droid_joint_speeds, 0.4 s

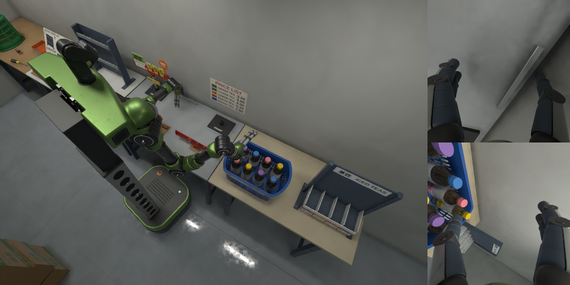R joints 50 8 134 6 -110 -48, 465 -538 379, 90 -20 -39, 43 29 85, 126, tips 0 -75 146, 12 74 147, -12 74 147. L joints 0 16 74 -20 -57 -147, 624 253 41, -2 -1 -100, 89 46 -2, 126, tips 0 75 145, 12 -74 147, -12 -74 147. Torso joints 635. Base. Camera -133 -806 1442, 38 35 -86, 66 -75 -1

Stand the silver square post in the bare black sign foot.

[0.00, 0.00, 0.00, 0.00, 0.00, 0.00, 0.00, 0.000, 0.000, 0.000, 0.000, 0.000, 0.000, 0.000, 0.000, 0.000, 0.02, 0.02, -0.09, 0.02, 0.08, 0.01, 0.00, 0.000, 0.000, 0.000, 0.000, 0.000, 0.000, 0.000, 0.000, 0.000, 0.000, 0.000, 0.000, 0.000]
